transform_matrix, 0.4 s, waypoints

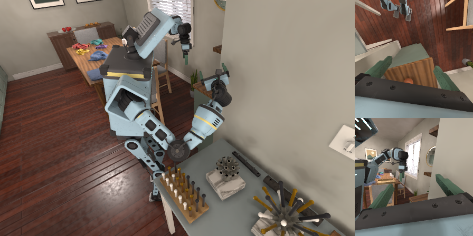R 439 -120 1316, -1 98 18, 95 -5 30, 110. L 340 291 1216, 0 0 -100, 0 100 0, 110. Base. Camera 215 -1002 1742, 2 77 -64, 100 -7 -6
right matrix: -0.308 0.951 -0.006 0.439 -0.177 -0.051 0.983 -0.120 0.935 0.304 0.185 1.316; gripper: 0.110
left matrix: -1.000 -0.002 0.003 0.340 -0.002 1.000 -0.001 0.291 -0.003 -0.001 -1.000 1.216; gripper: 0.110
base: 0.000 0.000 0.000

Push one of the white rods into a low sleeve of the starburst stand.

right matrix: 0.000 0.943 0.333 0.481 -0.474 -0.293 0.830 -0.208 0.880 -0.158 0.447 1.315
left matrix: -1.000 -0.001 0.000 0.340 -0.001 1.000 0.000 0.291 0.000 0.000 -1.000 1.216
